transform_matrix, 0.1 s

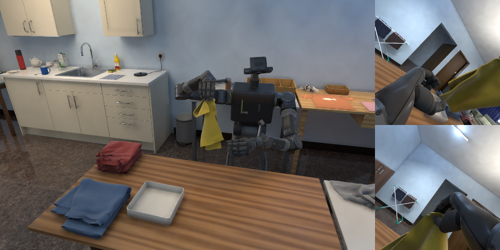R 671 -200 459, 75 13 -64, 63 11 77, 1, tips 15 44 122, 20 61 126, 4 60 126, -13 54 122, -27 55 109. L 690 -98 248, 21 -98 0, -95 -21 -21, 41, tips 15 -19 125, 21 -74 126, 4 -74 125, -12 -76 122, -28 -78 110. Base. Camera 1762 -29 843, -88 -23 -42, -24 97 -2
right matrix: -0.171 0.634 0.754 0.671 0.985 0.109 0.132 -0.200 0.002 0.766 -0.643 0.459; gripper: 0.001; thumb: 0.015 0.044 0.122; index: 0.020 0.061 0.126; middle: 0.004 0.060 0.126; ring: -0.013 0.054 0.122; little: -0.027 0.055 0.109
left matrix: -0.209 -0.954 0.214 0.690 -0.044 -0.209 -0.977 -0.098 0.977 -0.213 0.001 0.248; gripper: 0.041; thumb: 0.015 -0.019 0.125; index: 0.021 -0.074 0.126; middle: 0.004 -0.074 0.125; ring: -0.012 -0.076 0.122; little: -0.028 -0.078 0.110
base: 0.000 0.000 0.000

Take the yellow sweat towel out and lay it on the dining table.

right matrix: -0.171 0.632 0.756 0.671 0.985 0.109 0.132 -0.200 0.001 0.767 -0.642 0.460; gripper: 0.000; thumb: 0.018 0.062 0.114; index: 0.020 0.044 0.120; middle: 0.004 0.052 0.122; ring: -0.013 0.053 0.122; little: -0.027 0.056 0.109
left matrix: -0.209 -0.954 0.213 0.691 -0.044 -0.209 -0.977 -0.103 0.977 -0.213 0.001 0.248; gripper: 0.040; ring: -0.012 -0.075 0.122; little: -0.028 -0.077 0.110
